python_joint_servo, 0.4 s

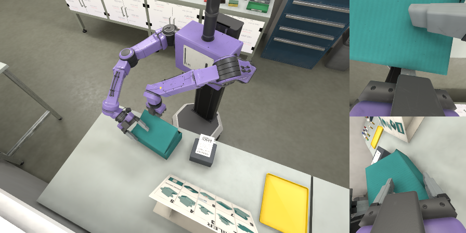R joints 81 25 95 61 -25 -76 -14, 611 -5 105, -9 81 -58, 80 -29 -52, 80. L joints 133 2 46 92 -20 -69 83, 474 -5 114, 0 0 -100, 11 -99 0, 0. Torso joints 698. Base. Camera 792 407 958, -38 -34 -86, -64 77 -2
right.servo_j([1.408, 0.440, 1.651, 1.063, -0.429, -1.324, -0.240])
right.gripper.move(0.080)
left.servo_j([2.313, 0.038, 0.804, 1.604, -0.356, -1.210, 1.442])
left.gripper.move(0.000)
torso.move(0.698)
base.move(0.000, 0.000, 0.000)

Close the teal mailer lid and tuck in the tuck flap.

right.servo_j([1.364, 0.482, 1.697, 1.132, -0.492, -1.314, -0.535])
left.servo_j([2.378, 0.046, 0.820, 1.690, -0.347, -1.186, 1.477])
